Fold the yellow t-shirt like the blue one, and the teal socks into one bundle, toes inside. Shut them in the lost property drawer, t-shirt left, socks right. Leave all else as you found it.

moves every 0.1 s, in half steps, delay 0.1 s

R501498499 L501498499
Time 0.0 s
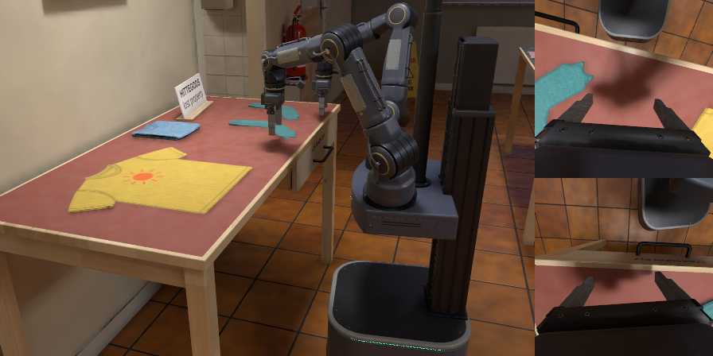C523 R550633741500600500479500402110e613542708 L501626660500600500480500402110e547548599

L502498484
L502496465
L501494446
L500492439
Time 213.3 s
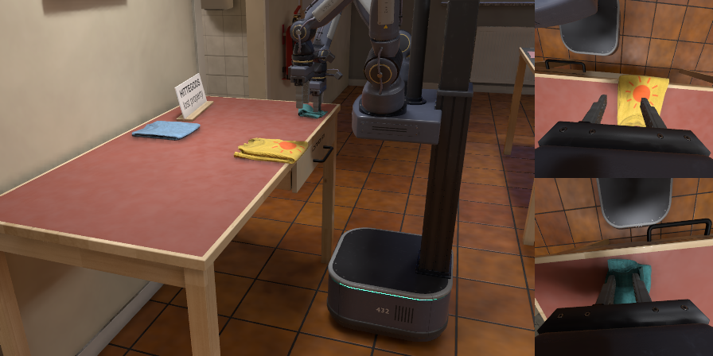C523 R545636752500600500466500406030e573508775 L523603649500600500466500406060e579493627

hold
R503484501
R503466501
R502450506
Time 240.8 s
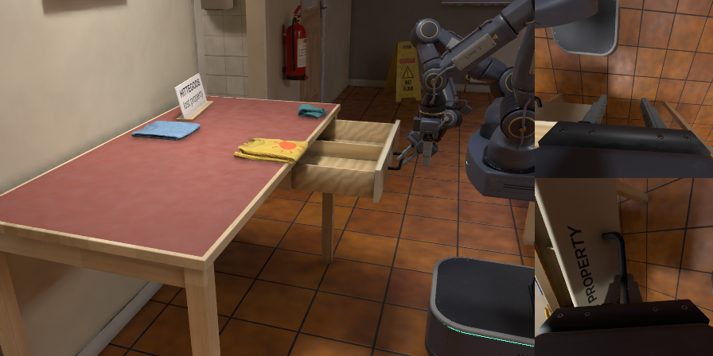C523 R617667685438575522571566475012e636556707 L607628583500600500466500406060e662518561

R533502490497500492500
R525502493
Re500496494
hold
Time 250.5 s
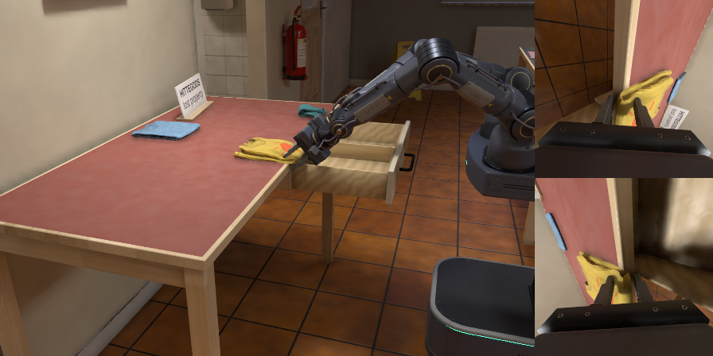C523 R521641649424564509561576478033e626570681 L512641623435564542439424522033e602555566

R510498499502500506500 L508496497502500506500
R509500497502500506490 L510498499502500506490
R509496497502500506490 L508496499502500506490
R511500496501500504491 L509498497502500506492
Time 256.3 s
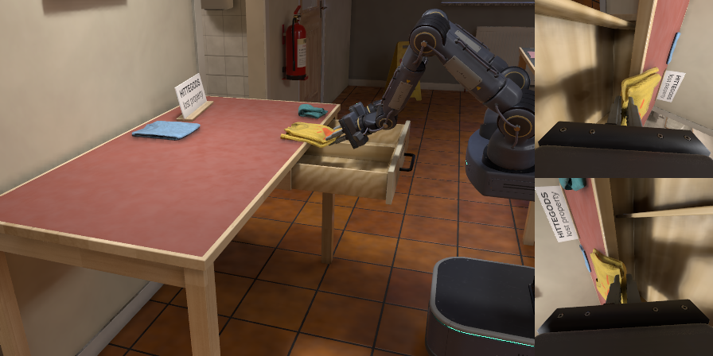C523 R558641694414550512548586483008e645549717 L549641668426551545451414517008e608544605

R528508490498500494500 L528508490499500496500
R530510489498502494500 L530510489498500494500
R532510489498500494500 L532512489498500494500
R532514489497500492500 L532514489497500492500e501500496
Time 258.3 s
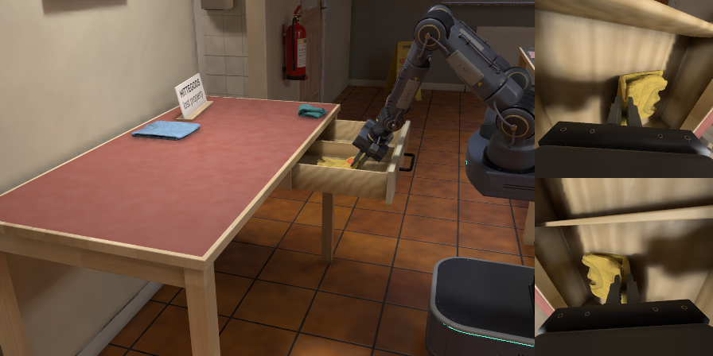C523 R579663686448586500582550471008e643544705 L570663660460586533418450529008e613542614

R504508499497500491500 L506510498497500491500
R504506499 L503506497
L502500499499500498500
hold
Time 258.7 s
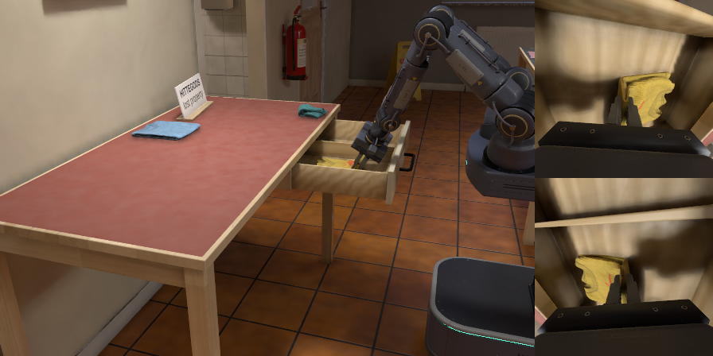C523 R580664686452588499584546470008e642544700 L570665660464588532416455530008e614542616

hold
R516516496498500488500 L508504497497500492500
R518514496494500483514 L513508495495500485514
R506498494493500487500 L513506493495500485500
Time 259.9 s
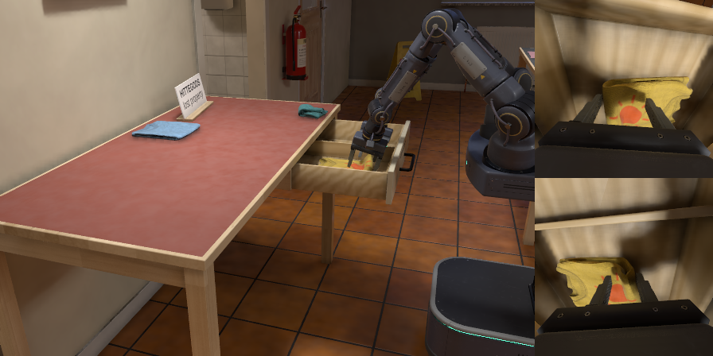C523 R585663684473596491592523467048e642545664 L576664658485596524408477533090e622540627

R506486498500500500540 L506486498
R504476499500500500534 L504476499
R504466499 L504466499
R508454497501500502500 L508454497501500502500
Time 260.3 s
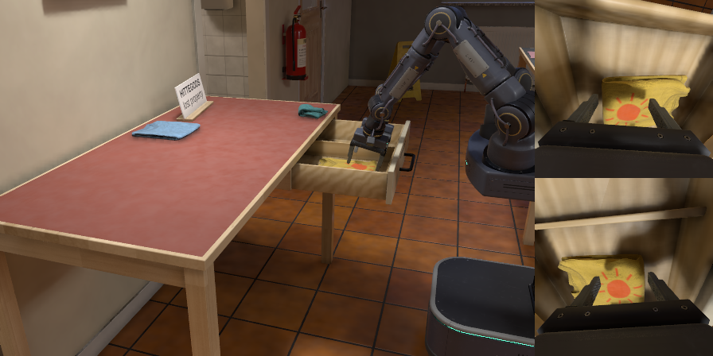C523 R586659684473596491592523467090e645542662 L577659658485596524408478533090e625537626

R509444497501500504500 L508444497501500504500
R508438497502500506500 L508438497502500506500
R508440497 L508440499
R506448498501500502500 L506446500501500502500e539474497
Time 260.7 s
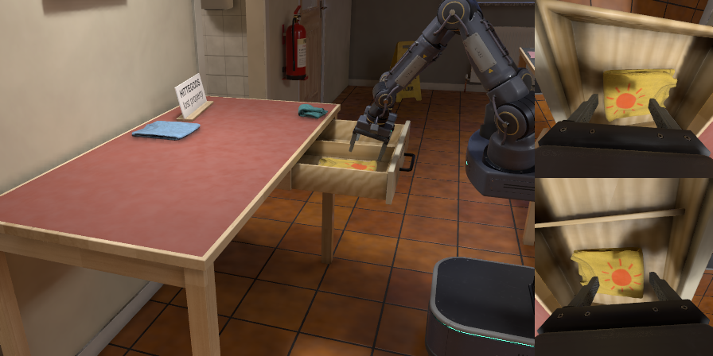C523 R587645683470595492591525467090e653536659 L578646657483595525409475532090e633530623

R503452501 L504452499
R502472499 L502472499
R500488500
hold
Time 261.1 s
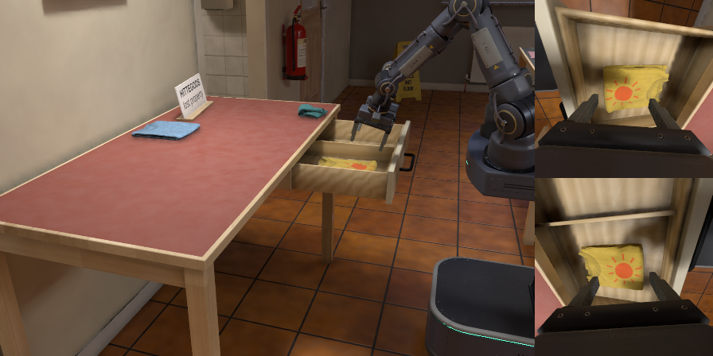C523 R588640683470595492591526467090e656533658 L578641657482595525409475532090e638527622

hold
R500488519504500505500 L499486479501500502500
R498478541508500510500 L496472455501500504500
R496472554511502513500 L495462438
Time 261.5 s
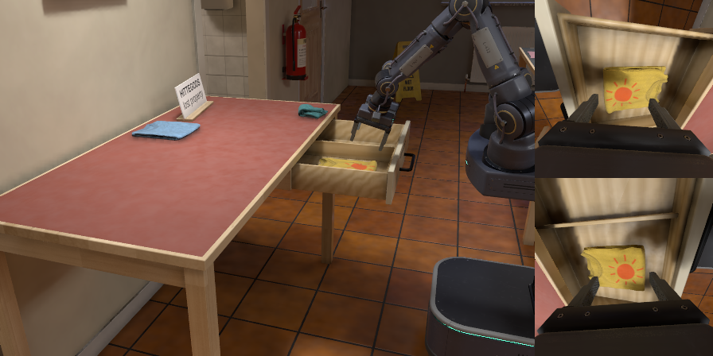C523 R587638688467594495590530468090e657532660 L578638653481595526409473532090e639525618

R492472562512502515500 L495462432501500504500
R488480568512502517500 L496464425
R483488572511504517503 L498468416499500504500e517478441
R479494573511504517500 L500470411e518482438
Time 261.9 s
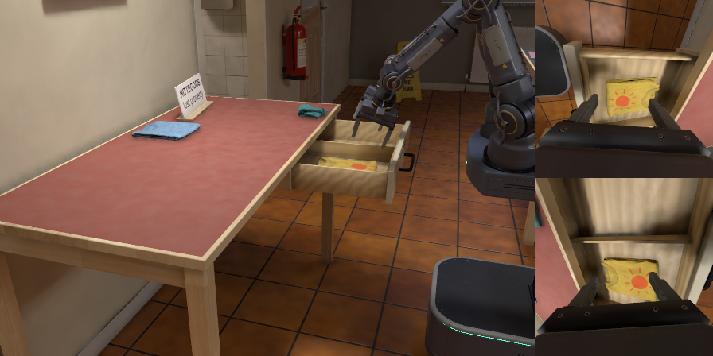C523 R584634704455589504584544469091e658529667 L576630634478594526410470532090e642520605

R474496577511504519504 L503472408501500502500e521484433
R469496579513504519500 L508474404501500502500e521486429
R465496580513504519500 L512476402501500502500e525488427
R462496577511502519500 L514478402501500502500e529490426
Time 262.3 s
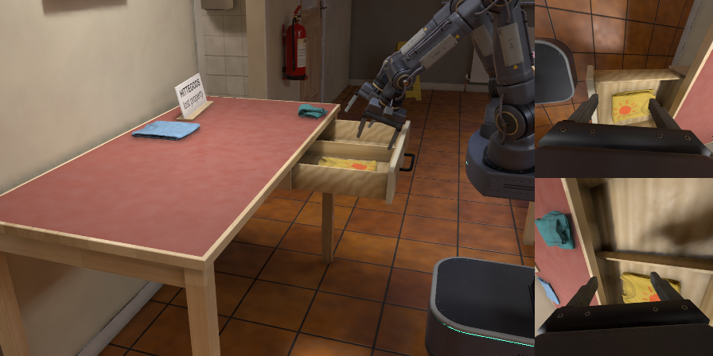C523 R578634718445583512578556472094e656529682 L578625617477594527410469532090e647516589

R458496579511502519503 L517480400501500502500e533494427
R455496576511504519500 L520484402499500503500
R453496572511504517500 L521486405499500503500
R454492567510504517500 L522490413501500502500
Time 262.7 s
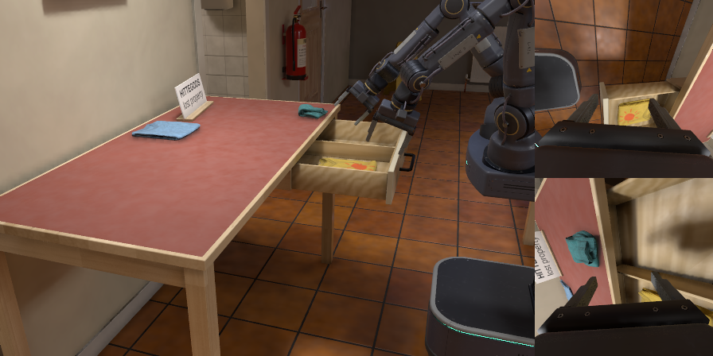C523 R567634736434572521568569475097e658533710 L582621594476593528411467532090e654516573

R451492560510502516503 L524492417501500502500
R455494552507502514500 L522494426
R462498541507500513500 L519496436
R479498524 L511498464
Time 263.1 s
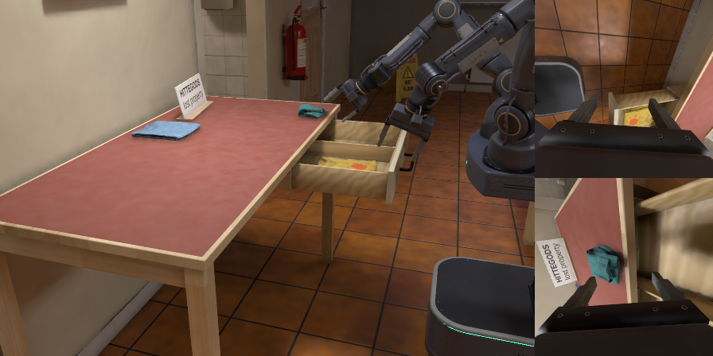C523 R559633746429565525562576478100e658542726 L586621580475593528411466532090e662518561

R493498509501500504500 L504498488
hold
R504500499 L503498501501500502500
hold
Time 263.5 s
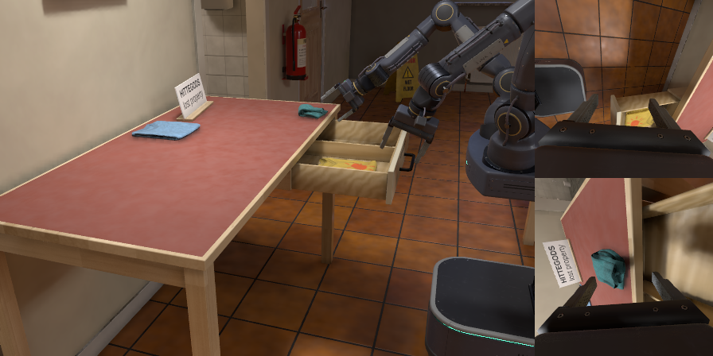C523 R558633747428564526560577479100e658543727 L586621579475593528411466532090e663518560

hold
R491504505499500496500
R483510511497500491500
R477512513497500491500
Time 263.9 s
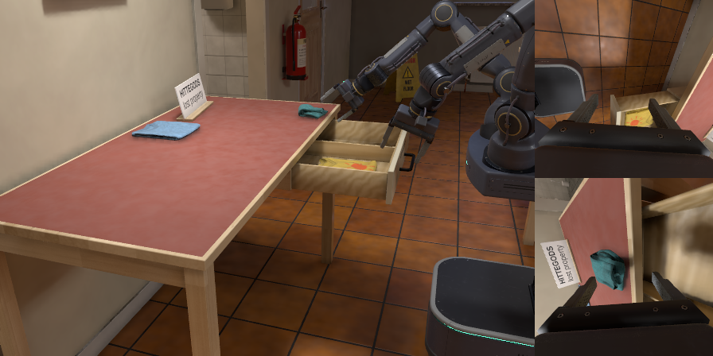C523 R556635748430567525563574478100e653542720 L586621579474592528412466532090e663518560

R476510511497500492500e428514394
R483518510498502494500e446526432
R490524508499502496500
R498528505
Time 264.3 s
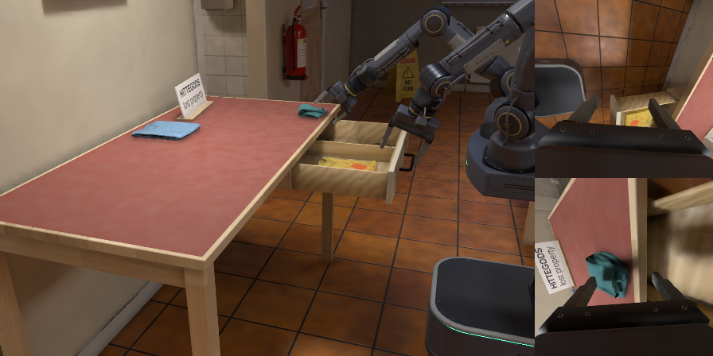C523 R551639750433570524566571476100e642546705 L586621579474592528412466532090e663518560

R501528504
R503526503
R503522501
R503514501
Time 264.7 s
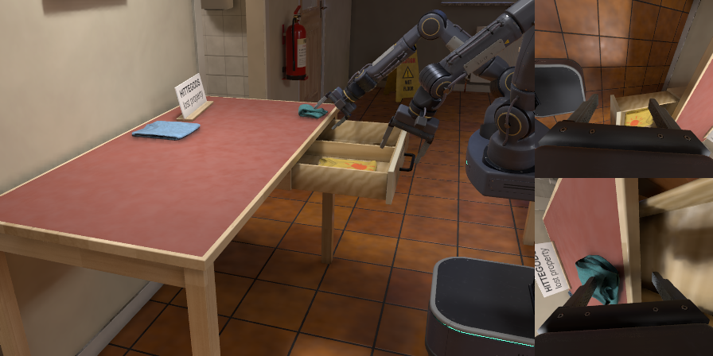C523 R551644750433570524566571476100e642549711 L586621579474592528412466532090e663518560

R504510499500500500492
R506506498
R509500497501500502485
R511496496501500504500
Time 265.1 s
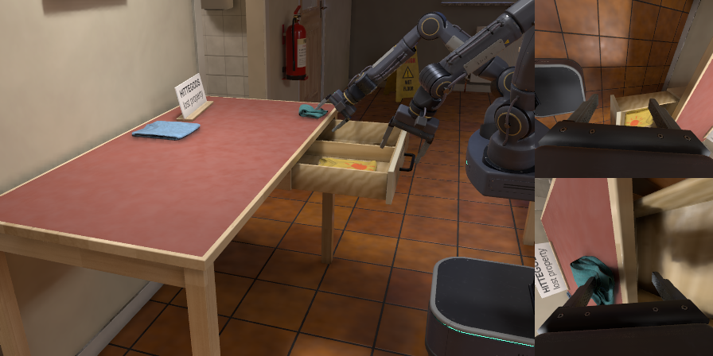C523 R552645750433570524566571476094e645550717 L586621579474592528412466532090e663518560

R511492500502500506484e543512580
R510496499502498506500
R510496499501498504492
R509496495501500504500
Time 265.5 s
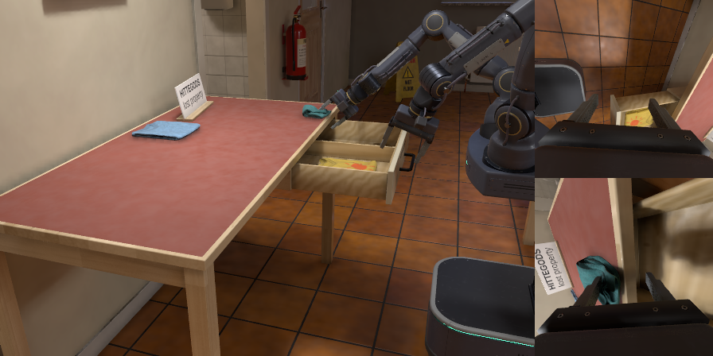C523 R553644750430567525563575478071e652552731 L586621579474592528412466532090e662518560

R511496494501500504492
R509496497502500506500
R510496499501500504492
R509496497501500504500
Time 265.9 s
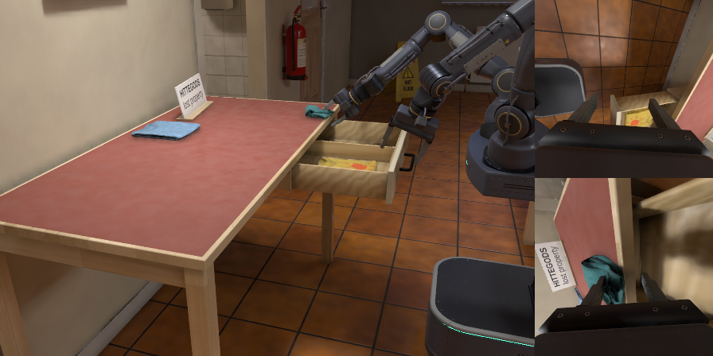C523 R555643749428564526560577479055e656553736 L586621579474592528412466532090e662518560

R509494497501500504492
R508494499502500506500
R508496497501500504493
R508494497501500504500
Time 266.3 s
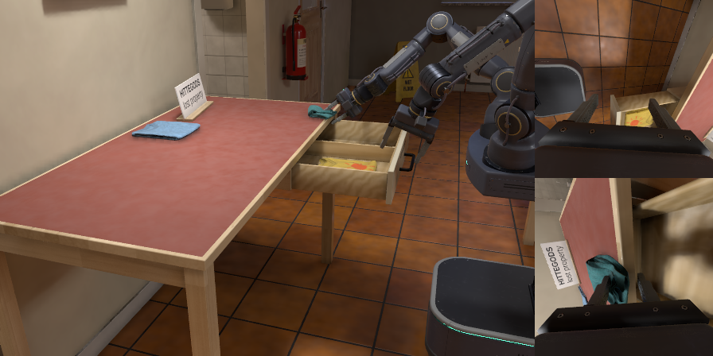C523 R556641749425561527557579480041e659554739 L586621579474592528412466532090e662518560

R509494497499500504492
R509494497501500504500
R508494497501500504490
R506492498502500506490
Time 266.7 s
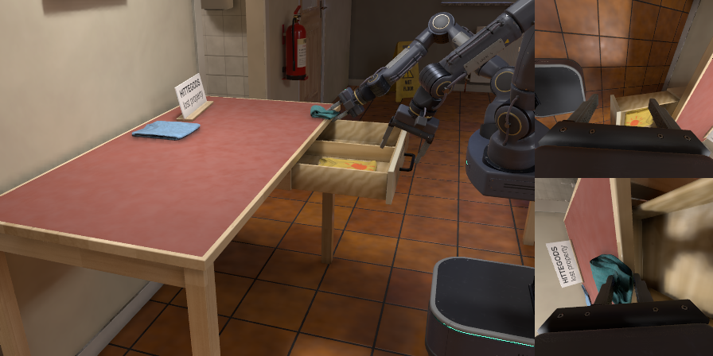C523 R557640748423558528555582481024e661555742 L586621579474592528412466532090e662518560

R508494497502500506490
R508494497502500506500
R508494497501498504492
R506496498501500502492
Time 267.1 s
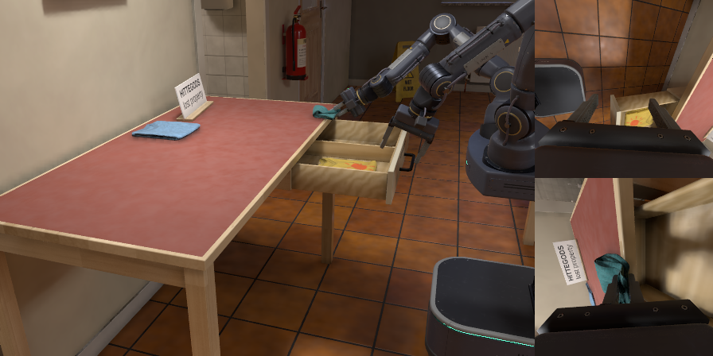C523 R558638748421554528551584482010e664556744 L586621579474592528412466532090e662518560

R504500499500500500495
R502500499499500498495
R502500499499500498495
hold
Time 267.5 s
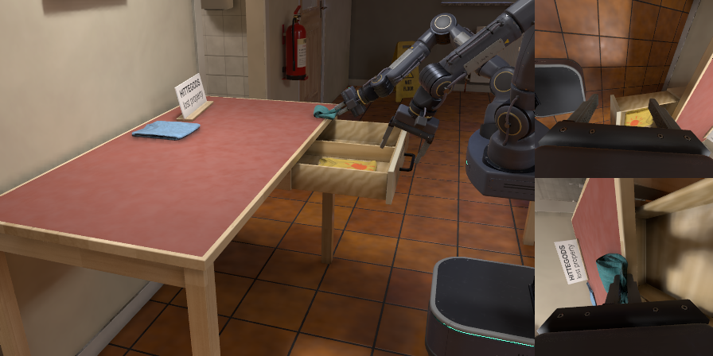C523 R559638748421555529551584482009e664556744 L586621579474592528412466532090e662518560

hold
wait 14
R513500495
R524498491501500502500
R531498491
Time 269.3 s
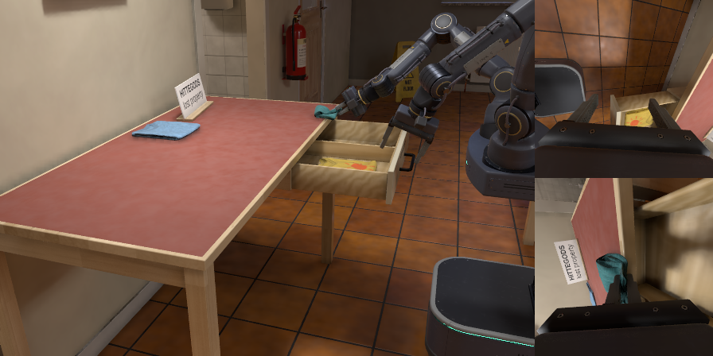C523 R562638746421554529551584482009e665555745 L586621579474592528412466532090e662518560

R533498490
R536496489501500502500
R538496488
R544498486
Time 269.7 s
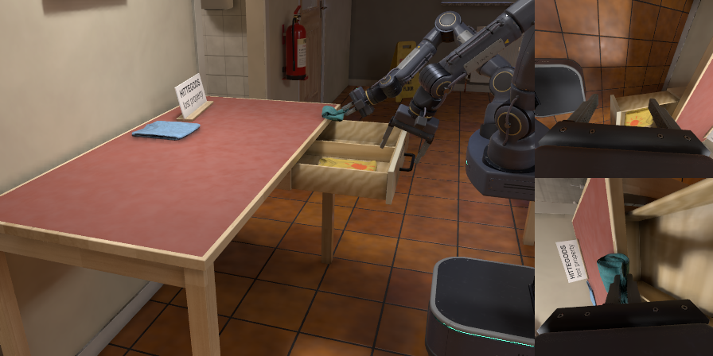C523 R569638744421553529550585482009e670554747 L586621579474592528412466532090e662518560

R546504486
R546510486499498498500
R542514487
R535524490499500496500
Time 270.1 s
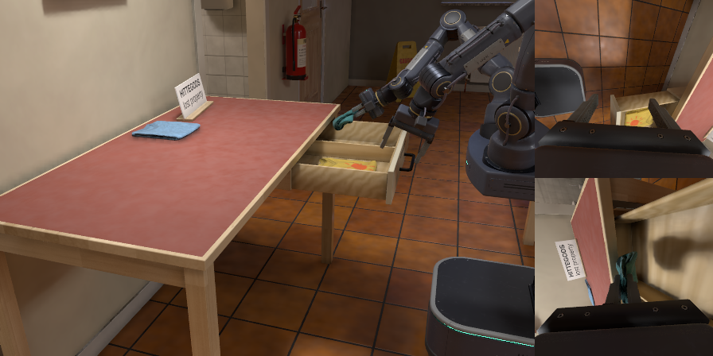C523 R578640742421554528551584482009e675553749 L586621579474592528412466532090e662518560

R523534492498500494500
R515544495497500492500
R512550498497500491500
R506552500497500491500
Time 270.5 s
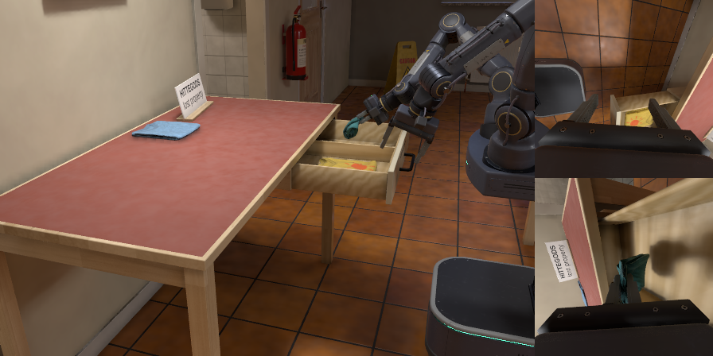C523 R581650741425560527557580480009e673557750 L586621579474592528412466532090e662518560

R502548499496500489500
R498544501496500489500
R497540499496500489500
R500538500497500491500 L502500499
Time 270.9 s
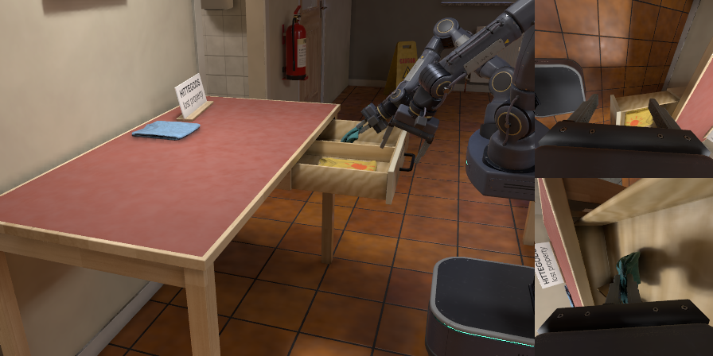C523 R581659741429566525562575478009e668562750 L586621579474592528412466532090e662518560

R506536498497500491500
R508530497497502491500
R507526495497502491500
R506514498498500494500 L502498499
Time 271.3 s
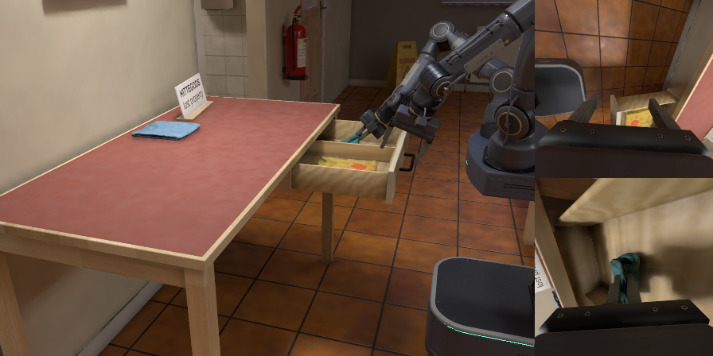C523 R582666740434571524567570476009e665564749 L586621579474592528412466532090e662518561

R504504501
hold
hold
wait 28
R504492499
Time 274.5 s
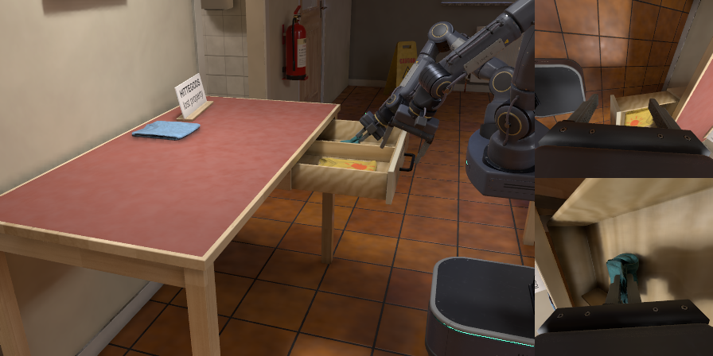C523 R582666740434572524568570476009e665564750 L586621579474592528412466532090e662518561

R508486497
R511482496
R515484495
R519484493499500496500
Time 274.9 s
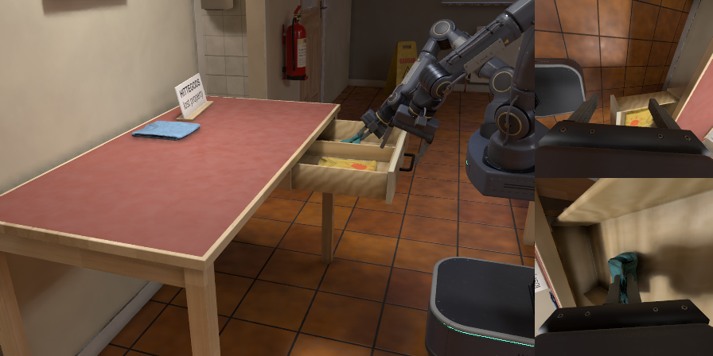C523 R584663739435572524568570476009e667561749 L586621579474592528412466532090e662518561

R523486492498500494500
R524490491497500492500
R526494491495500493500
R524500491497500491500
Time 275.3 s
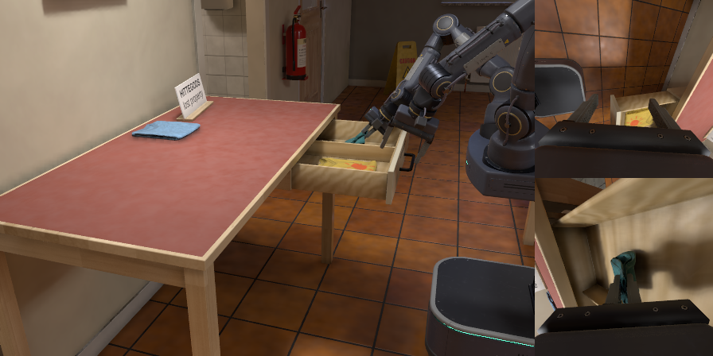C523 R589661738438575522571566475009e668556747 L586621579474592528412466532090e662518561

R523504492496500489500
R519506493495500487500
R515506495496500489500
R511506496497500491500
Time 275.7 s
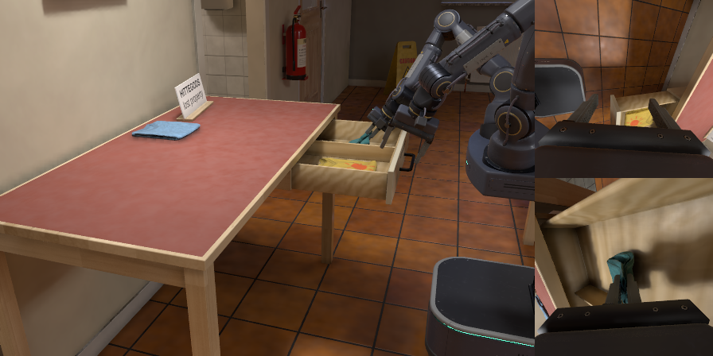C523 R593663736445581520576559473009e667552744 L586621579474592528412466532090e662518561

R509506497497500492500
R506504498498500494500
R504500499
hold
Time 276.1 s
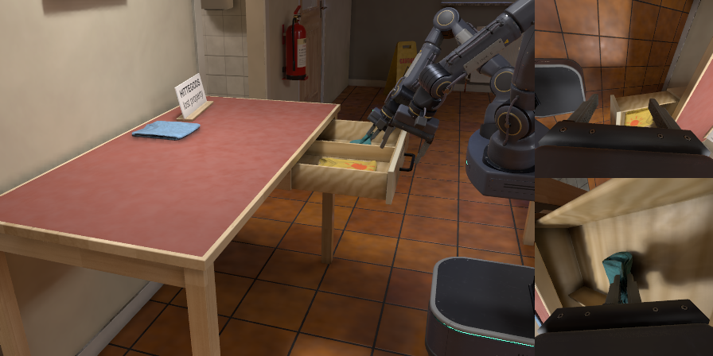C523 R593664736447583519578556472009e666551741 L586621579474592528412466532090e662518561

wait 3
R502500499
R502502499
hold
hold
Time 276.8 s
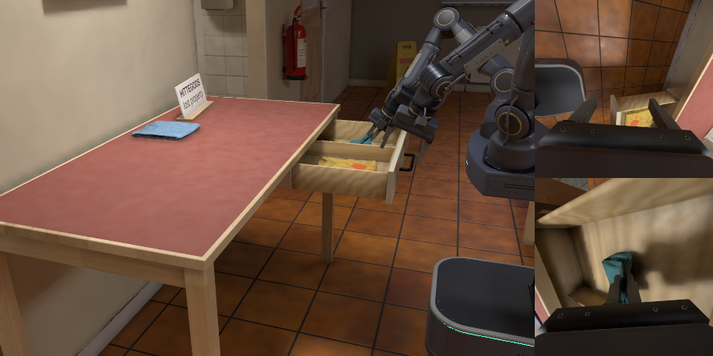C523 R593664736447583519578556472009e666551742 L586621579474592528412466532090e662518561

hold
R511506496497500492500e486486478
R519512493495500485500e472476457
R520514491493500479500e459468438
R519512493492500477513e452468426
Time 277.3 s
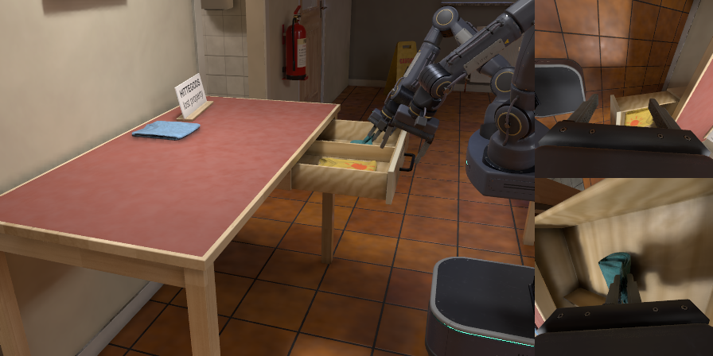C523 R596666735455588516583548471009e661547735 L586621579474592528412466532090e662518560

R514504497496502482500e474484458
R513500495495502485536e503500503
R520500495495500485500e518508526
R519496493495498485540e520508525
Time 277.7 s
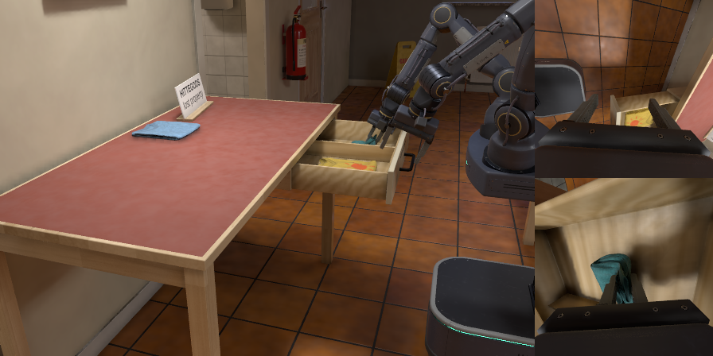C523 R598667734464593513587538468037e660545732 L586621579474592528412466532090e662518560

R516492492495500487500
R514488493495500487532
R513486495495500487500
R511486496495500487500
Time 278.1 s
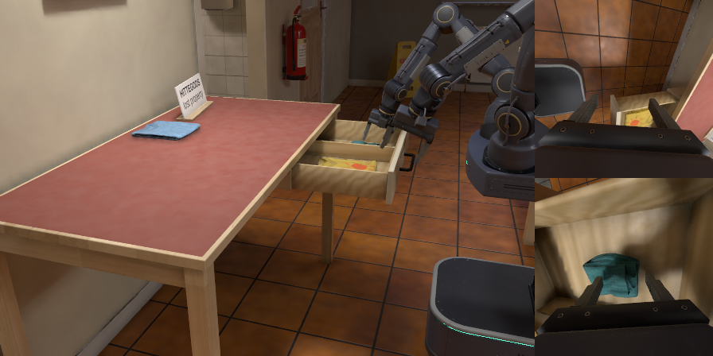C523 R602665733475596509591527468090e664546736 L586621579474592528412466532090e663518560

R509484497
R508482497497500497500
R506476498
R506466498500500500495
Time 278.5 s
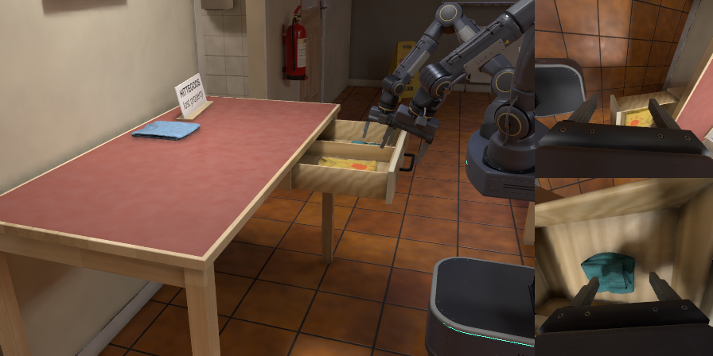C523 R603661732479598507592522467090e667545737 L586621579474592528412466532090e663518560

R508452497501500502500
R509444497501500504490
R513440495503500508500
R515442495503500509482
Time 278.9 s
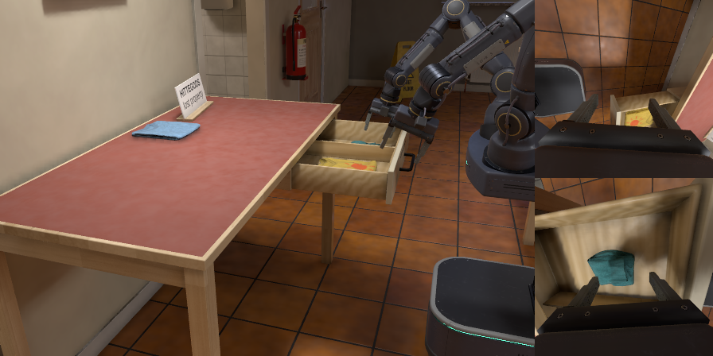C523 R605650732476597508591525467080e674538735 L586621579474592528412466532090e663518560

R521444493503500509500
R521454493503500508500
R515472495
hold
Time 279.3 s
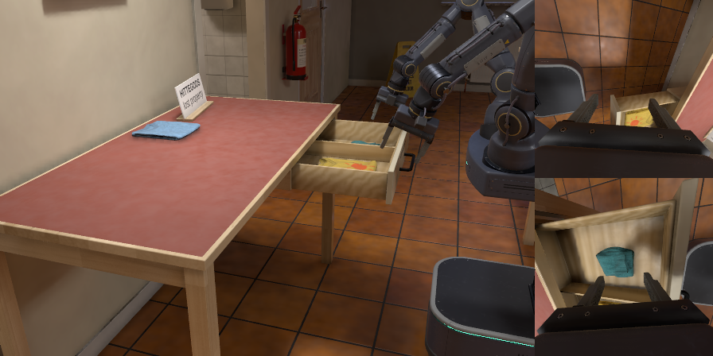C523 R608641731471595510590531468070e682532731 L586621579474592528412466532090e663518560

hold
hold
R510492486501500502497
R519486470501500504495
